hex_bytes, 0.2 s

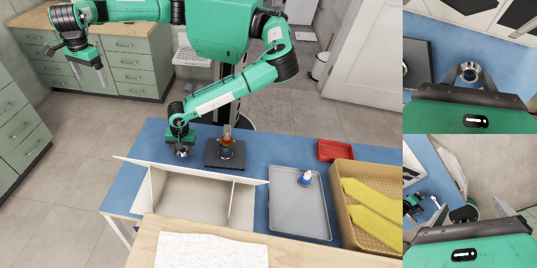R -399 458 712, 0 100 0, -90 0 44, 110. L -86 734 595, 1 100 0, -99 1 13, 54. Camera 759, -1 72 69, 100 1 0

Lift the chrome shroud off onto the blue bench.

8008008008008008000007FE7FA86D800800800A20
